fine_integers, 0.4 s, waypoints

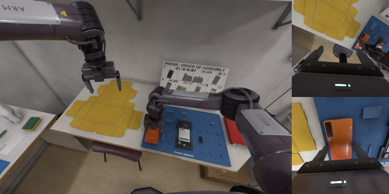R 475 -104 29, 0 0 -100, -34 -94 0, 85. L 536 112 339, 0 0 -100, 0 -100 0, 110. Base. Camera 136 -11 702, 67 -9 -74, -13 -99 0
47477,-10361,2868,-30898,5478,-4,8453,53620,11189,33862,-31404,5,25,11000,0,0,0

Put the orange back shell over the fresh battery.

47465,-10351,2895,-30900,5482,15,7061,53629,11202,33855,-31397,4,17,11000,2,5,2
